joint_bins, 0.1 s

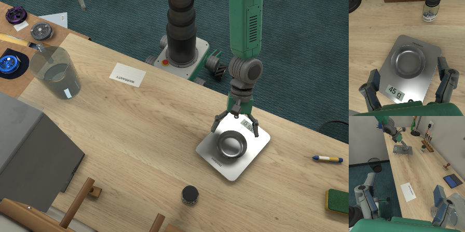R joints 134 42 71 119 126 27 1, 435 -27 310, 26 81 -52, 93 -35 -7, 116. L joints 145 4 -25 114 133 -12 53, 554 508 87, 59 24 -77, 38 -93 0, 116. Torso joints 270. Camera 940 540 991, -35 -23 -91, -50 87 -3

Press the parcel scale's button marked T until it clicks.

128 128 128 128 128 128 128 255 133 135 133 128 122 138 128 167 128
